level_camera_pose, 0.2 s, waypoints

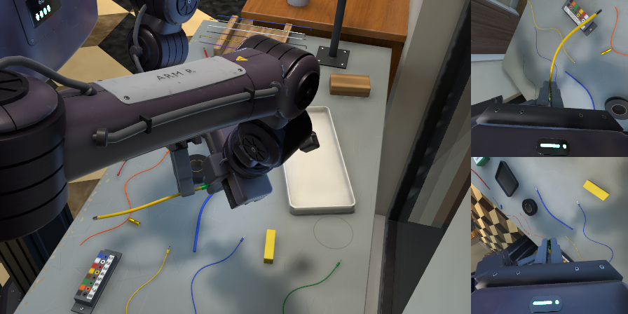R -30 550 485, -37 85 37, 36 50 -79, 6. L -72 550 477, 16 86 -48, -35 51 79, 4. Base. Camera 699, 0 71 70, 100 0 0
R492637371463585537536550421006 L482638369516586452465551579004 B500500500

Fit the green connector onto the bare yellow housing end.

R491638371461585536535550421000 L483638370518586453465550579000
